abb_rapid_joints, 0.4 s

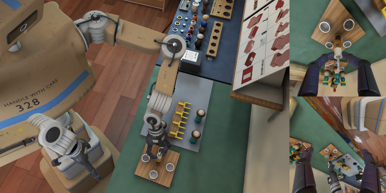R joints 115 1 -109 107 -54 11 34, 325 1 273, 6 21 -98, -97 25 0, 126, tips 0 -74 146, 0 74 147. L joints 83 40 -107 101 -53 -24 37, 448 242 126, 34 -12 -93, 33 94 0, 16, tips 0 18 145, 0 -15 146. Torso joints 614. Base. Camera 661 -63 1151, -39 38 -84, 66 75 2
T_ROB_R: MoveAbsJ [114.8,0.6,-109.0,107.1,-54.1,11.0,33.6], vmax, fine, tool0;
T_ROB_R: g_MoveTo 126.1;
T_ROB_R: Set_thumb [0.0,-74.5,146.1];
T_ROB_R: Set_index [0.0,73.7,146.7];
T_ROB_L: MoveAbsJ [82.6,39.8,-106.9,101.4,-52.7,-23.7,36.6], vmax, fine, tool0;
T_ROB_L: g_MoveTo 15.7;
T_ROB_L: Set_thumb [0.0,17.5,145.5];
T_ROB_L: Set_index [0.0,-14.7,145.8];
Set_torso [613.9];
Set_base [0.0,0.0,0.0];

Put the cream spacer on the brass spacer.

T_ROB_R: Set_thumb [0.0,-74.4,146.1];
T_ROB_R: Set_index [0.0,73.6,146.8];
T_ROB_L: MoveAbsJ [79.3,39.0,-107.7,98.5,-48.9,-25.0,33.5], vmax, fine, tool0;
T_ROB_L: g_MoveTo 0.7;
T_ROB_L: Set_thumb [0.0,9.1,142.6];
T_ROB_L: Set_index [0.0,-4.2,141.6];
Set_base [0.2,0.0,0.0];
